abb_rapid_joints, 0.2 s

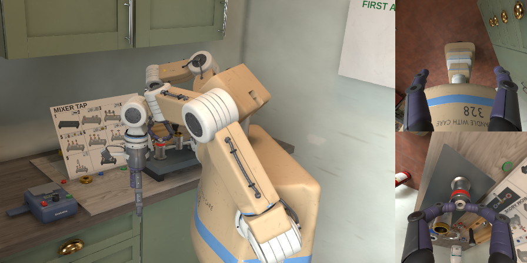R joints 17 134 -47 97 -65 28 114, 111 -694 158, -12 -17 -98, 83 -56 -1, 14, tips 0 -17 130, 0 14 131. L joints 155 -15 -112 83 -49 65 -69, 283 -31 273, 0 0 -100, 0 -100 0, 126, tips 0 75 146, 0 -74 147. Torso joints 519. Base. Camera 399 1025 864, -23 -91 -35, -97 23 6
T_ROB_R: MoveAbsJ [17.0,133.8,-47.3,97.3,-65.4,27.5,114.1], vmax, fine, tool0;
T_ROB_R: g_MoveTo 13.9;
T_ROB_R: Set_thumb [0.0,-16.9,130.1];
T_ROB_R: Set_index [0.0,13.6,130.7];
T_ROB_L: MoveAbsJ [155.1,-14.6,-112.2,83.3,-49.4,65.3,-69.4], vmax, fine, tool0;
T_ROB_L: g_MoveTo 126.1;
T_ROB_L: Set_thumb [0.0,74.6,146.0];
T_ROB_L: Set_index [0.0,-74.1,146.5];
Set_torso [518.6];
Set_base [0.0,0.0,0.0];

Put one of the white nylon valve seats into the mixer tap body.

T_ROB_R: MoveAbsJ [17.0,133.8,-47.3,97.3,-65.4,27.4,114.2], vmax, fine, tool0;
T_ROB_R: g_MoveTo 11.5;
T_ROB_R: Set_thumb [0.0,-16.9,129.2];
T_ROB_R: Set_index [0.0,12.6,130.7];
Set_base [-0.1,0.0,0.0];
